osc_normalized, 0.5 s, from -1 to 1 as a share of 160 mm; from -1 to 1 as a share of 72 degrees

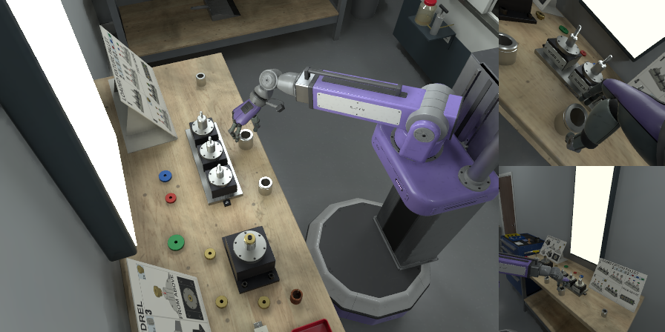R 530 -291 916, 0 0 -100, 97 26 0, 66, tips 15 7 122, 24 88 123, 6 88 123, -8 31 78, -19 33 70. Base. Camera 767 658 2092, -15 -56 -82, -97 26 0

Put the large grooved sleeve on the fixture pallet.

[0.003, 0.000, -0.072, 0.000, 0.000, 0.000, 0.24, 0.001, 0.041, -0.006, -0.005, -0.044, -0.008, 0.000, -0.054, -0.006, 0.000, 0.000, 0.000, 0.000, 0.000, 0.000, 0.000, 0.000, 0.000]
